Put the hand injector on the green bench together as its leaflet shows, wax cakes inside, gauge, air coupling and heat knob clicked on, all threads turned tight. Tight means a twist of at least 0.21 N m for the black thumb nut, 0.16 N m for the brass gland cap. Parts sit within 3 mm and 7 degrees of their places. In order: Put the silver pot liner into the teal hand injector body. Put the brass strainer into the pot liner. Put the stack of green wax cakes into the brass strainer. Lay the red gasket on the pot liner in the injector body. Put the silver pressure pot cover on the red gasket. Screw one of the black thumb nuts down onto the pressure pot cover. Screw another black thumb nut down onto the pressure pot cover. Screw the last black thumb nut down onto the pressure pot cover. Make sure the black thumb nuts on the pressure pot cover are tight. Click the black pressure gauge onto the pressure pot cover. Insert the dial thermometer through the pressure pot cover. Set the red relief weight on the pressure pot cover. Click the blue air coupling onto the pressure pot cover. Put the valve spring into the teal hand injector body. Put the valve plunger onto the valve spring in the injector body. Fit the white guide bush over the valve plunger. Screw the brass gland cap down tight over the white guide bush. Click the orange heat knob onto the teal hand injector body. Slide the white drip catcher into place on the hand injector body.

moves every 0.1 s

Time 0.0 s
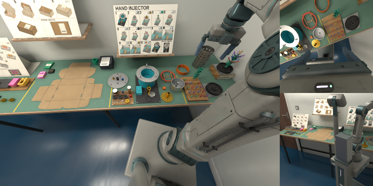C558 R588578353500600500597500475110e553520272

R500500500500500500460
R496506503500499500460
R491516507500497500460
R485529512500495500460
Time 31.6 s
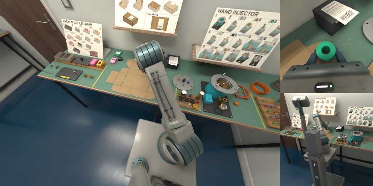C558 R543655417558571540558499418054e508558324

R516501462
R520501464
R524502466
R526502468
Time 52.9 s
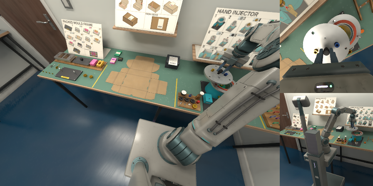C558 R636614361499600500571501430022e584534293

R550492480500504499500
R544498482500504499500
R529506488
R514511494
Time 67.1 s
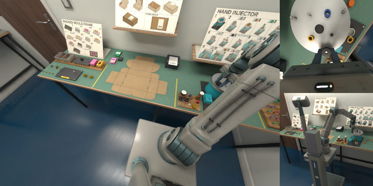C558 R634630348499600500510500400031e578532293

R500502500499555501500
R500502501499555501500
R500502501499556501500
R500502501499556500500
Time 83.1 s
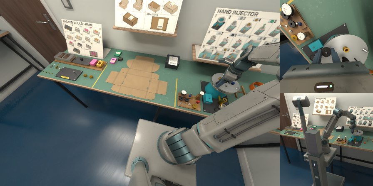C558 R634631348499600500570501572031e590533283

R500500501499555501500
R500500501499555501500
R500500501499555501500
R500500501499555501500
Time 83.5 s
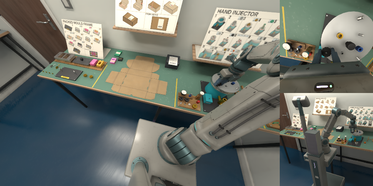C558 R634631348499600500600501499031e586532286

R500500501499555501500
R500500501499556501500
R500500501499556501500
R500500501499555500500
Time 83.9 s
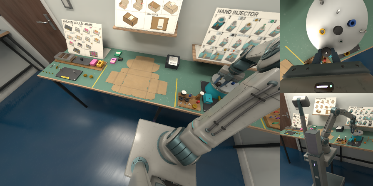C558 R634631348499600499567500426031e582532290

R500500501500555500500
R500500501500555500500
R500500501499555500500
R500500501499555500500e495501506
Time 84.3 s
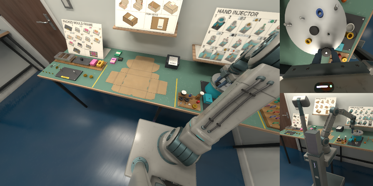C558 R634631348499600500493500400031e578532294

R500500501499556500500
R500500500499556500500
R500500500499555500500
R500500500499555501500
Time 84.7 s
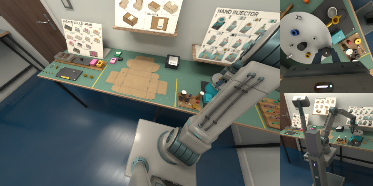C558 R634631348499600500422500437031e575532296

R500501500499555501500
R500501500499555501500
R500501500498555501500
R500501500498556501500
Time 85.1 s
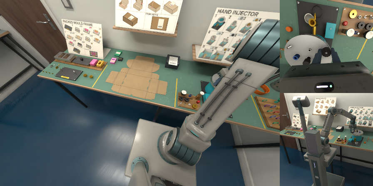C558 R634631348499600500401499513031e572533301

R500501500499556501500
R500501500500552500500
R500501500500532500500
R499501500500512500500
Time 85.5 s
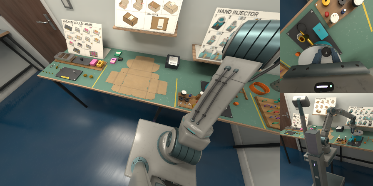C558 R634631348499600500432499573031e568534304

hold
hold
R500501500500499501510
R500501500500499501507
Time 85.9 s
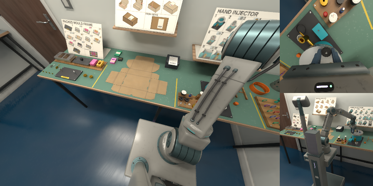C558 R634631348499600500433499575041e568534305

R500500500500496500500
R500500500500478499500
R500500500500459500500
R500500500501449500500
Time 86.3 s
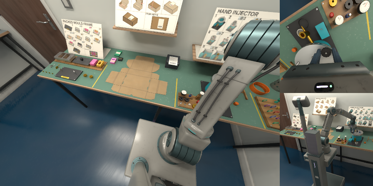C558 R634631348499600499414499551038e570534303

R500500500501447500500
R500499500501447500500
R500499500501447500500e511497489
R500500500501447500500
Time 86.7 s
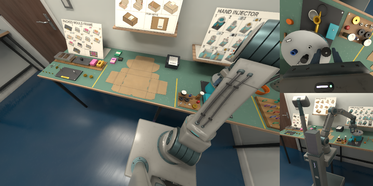C558 R634631348498600500403498475038e574533299

R500500500501447500500
R500500500501447500500
R500500500501447500500
R500500500501447500500
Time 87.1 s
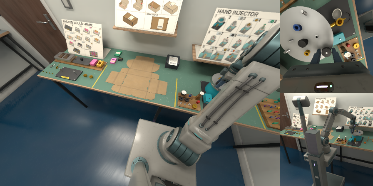C558 R634631348499600500449499414038e577532295

R500500500500447500500
R500500500500447500500
R500500500501447500500
R500500500501447500500
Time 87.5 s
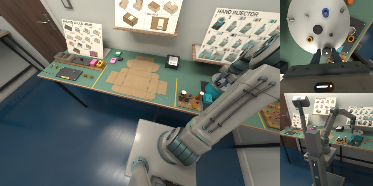C558 R634632348498600500525500403038e580532292

R500500499501447500500
R500500500501447500500e510501490
R500500500501447500500
R500500500501447500500
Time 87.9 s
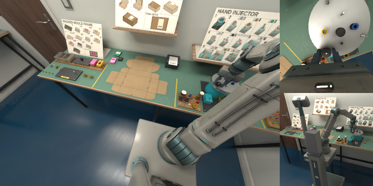C558 R634631348498600500586501449038e584532289

R500500500500447500500
R500500500500447499500
R500500500501447500500
R500499500501447500500
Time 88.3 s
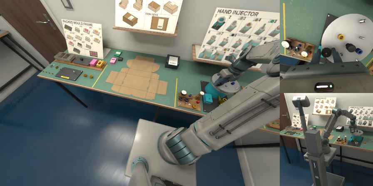C558 R634631348499600499597502524038e588533286

R501499500501447500500
R500500500501447500500
R500500499501447500500e512503489
R500500500501447500500
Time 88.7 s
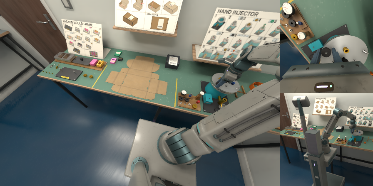C558 R634631348498600500551501586038e592534282

R500500500501448500500
R500500500501448500500
R500500500501451500500
R500500500500468500500
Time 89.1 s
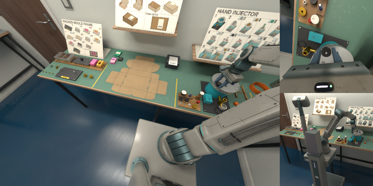C558 R634631348498600500478500598038e597536278

hold
hold
R500500499501500500486
hold
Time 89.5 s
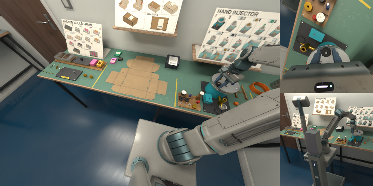C558 R634631348498600500468500595031e597536278

R500500500
hold
R500500500500501500492
hold
hold
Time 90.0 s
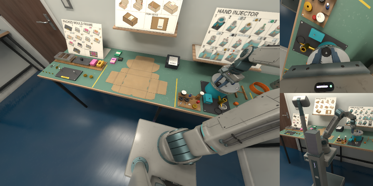C558 R634631348498600500468500595030e597536278

R500500500499522500500
R500500500499544500500
R500500500499553500500
R500500500499553500500
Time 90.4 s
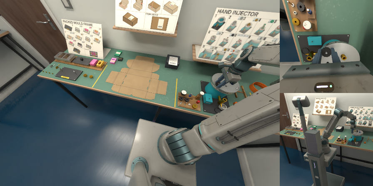C558 R634631348499600501528500596030e594534280

R500500500498554500500
R500500500498554500500
R500500500499554501500
R500500501499554501500
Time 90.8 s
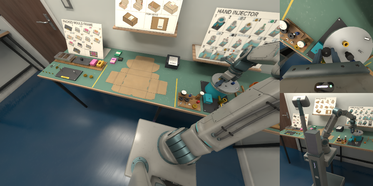C558 R634631348499600500588501547030e589533284

R500500501499554501500
R500500501499554501500e494499506
R500500501499554500500
R500500501499554500500
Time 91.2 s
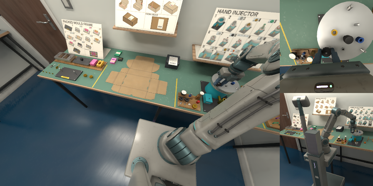C558 R634631348499600499595501470030e585532288

R500500501500554500500
R500500501500554500500
R500500501499553500500
R500501501499553500500
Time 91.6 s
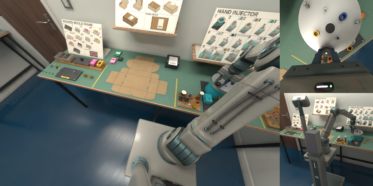C558 R634631348499600500545500411030e582532291

R500501501499554500500
R500501501499554500500
R500501501499554500500
R500501501499554500500
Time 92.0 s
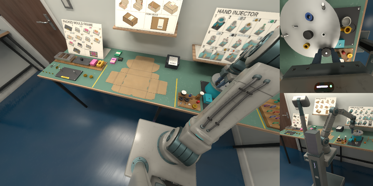C558 R634631348499600500468500405030e578532294

R500501501499554501500
R500501500499554501500e495502506
R500501500499554501500
R500501500499554500500
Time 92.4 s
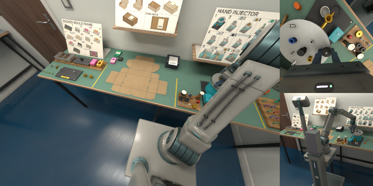C558 R634631348499600500410499457030e575532297

R500501500499554500500
R500501500499554501500
R500501501499554501500
R500501501499550501500
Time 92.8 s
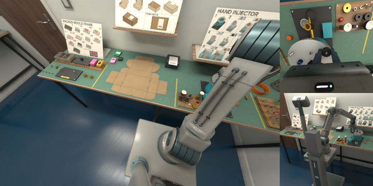C558 R634631348499600500406499534030e571533302

R500501501500531500500
R500501500500512500500
hold
hold
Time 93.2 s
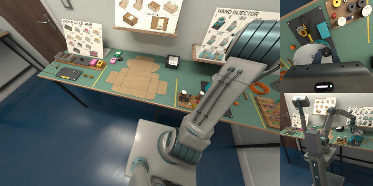C558 R634631348499600500414499551030e570534303

R500501500500499500510
R500501500500499500508
R500499500
R499487500
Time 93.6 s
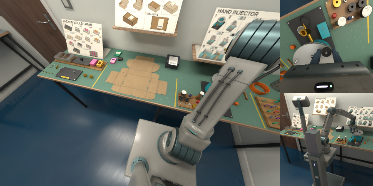C558 R634631348499600500414499551038e570534303

R499474500
R498470499500498500500
R496474498500493500500
R493486497500479500500
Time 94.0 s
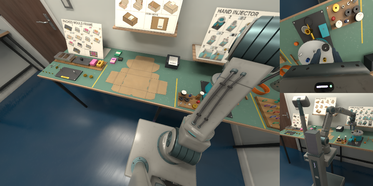C558 R633619348499600500410499544038e567531299

R490497496500464500500
R487505495500455501500
R485507495500451501500
R484508494500449500500
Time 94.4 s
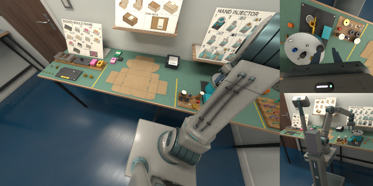C558 R627621345498600499402498478038e567528294

R483508494501449500500
R483508495501449501500
R483508495500449501500
R483509494500449500500
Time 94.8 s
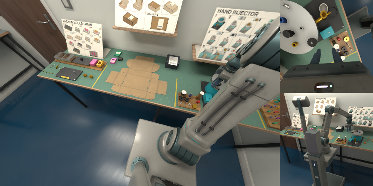C558 R620625343498600498444498417038e566526289

R483509494500449500500
R484508494500449501500
R484508495500449501500
R483508494501449500500
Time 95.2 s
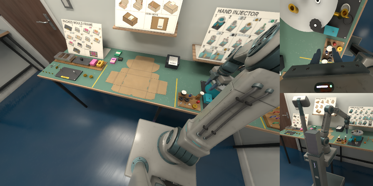C558 R613629341499600498516498401038e565524285

R483508494501449500500
R483508494500449501500
R484508495500449501500
R484508495500449500500
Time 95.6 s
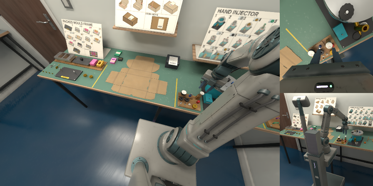C558 R606632338500600498579499439038e564523281

R483508495500449500500
R484508494500449500500
R484509494500449501500
R484509495500450501500
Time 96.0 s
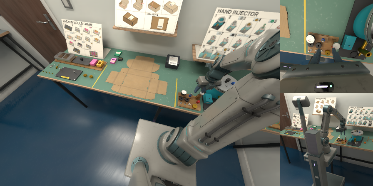C558 R599636336500600498600500510038e562522279

R484508495501449500500
R486508495501449500500
R487509495500450500500
R488511496500453501500e505500498
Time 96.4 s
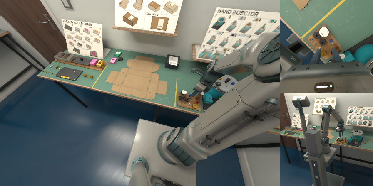C558 R593640334501600499567500574038e561522277

R488512497500459501500e506500499
R491516496500475500500
R492519498
R495513499
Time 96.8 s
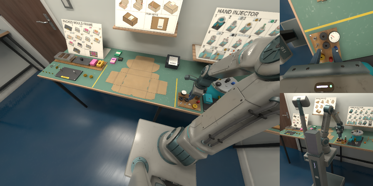C558 R589647332500600499541501591038e564522278

R499505499
hold
hold
R500509501
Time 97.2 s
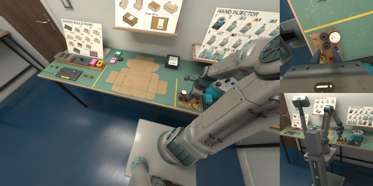C558 R589647333500600500542500591038e565523279

R500519501
R500524500
R500521500
R500515500
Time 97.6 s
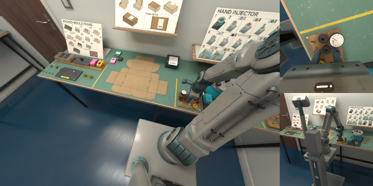C558 R589657333500600499542501591038e570526285

R500509500
hold
hold
R500500500500500500485
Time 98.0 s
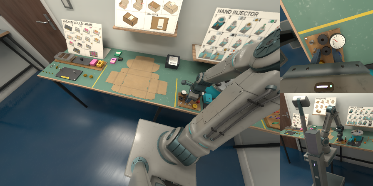C558 R589658333500600499542500591038e571526287

hold
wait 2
R500500499500500500492
hold
R500500500
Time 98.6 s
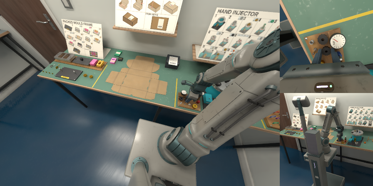C558 R589658332500600499542500591031e571526287

hold
hold
R500486500
R500471500
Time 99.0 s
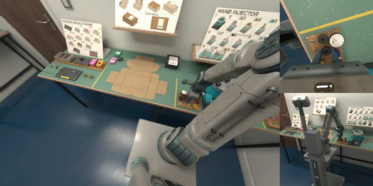C558 R589654332500600499542500591031e570526285

R500455500
R501447500
R508444501500499500500
R517449502500496500500
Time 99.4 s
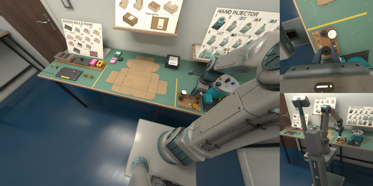C558 R591632333501600500540500591031e559520273

R534464504500488501500
R550480505500480501500
R560491506500477500500
R562495506500478499500
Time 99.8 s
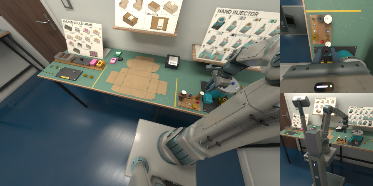C558 R612624335499600500513500599031e564521273

R562496505500478499500
R562497505500478499500
R562497506500478499500
R561496506500478500500
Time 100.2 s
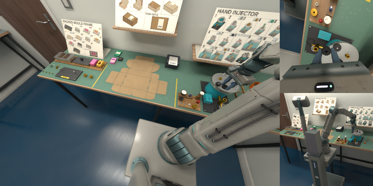C558 R638623338500600499481501598031e580527279

R560496506500478500500
R558497505501479499500
R547498504501483499500
R535498503501487499500
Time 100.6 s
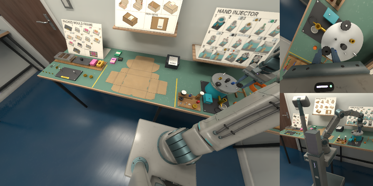C558 R660621340500600500455500589031e596537283

R519498502500493500500
R506499501
hold
R499500500500500499500
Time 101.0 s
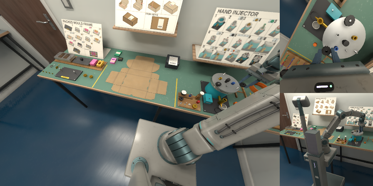C558 R664621340500600500451500587031e600540284

hold
hold
hold
R499502500
R499505500
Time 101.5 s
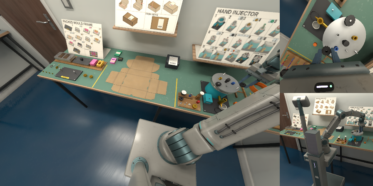C558 R664622340500600500451500587031e600540284

R500506500
R500506500
R500505500
R500505500
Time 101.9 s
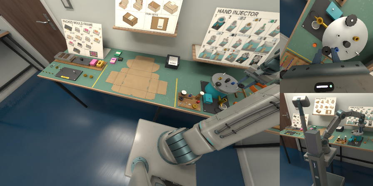C558 R664624340500600500451500587031e600540284

R500506500
R500507500
R500506500
R500505500
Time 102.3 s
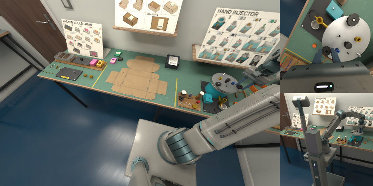C558 R664627340500600500451500587031e601541285

R500505500
R500504500
R500502500
hold
hold
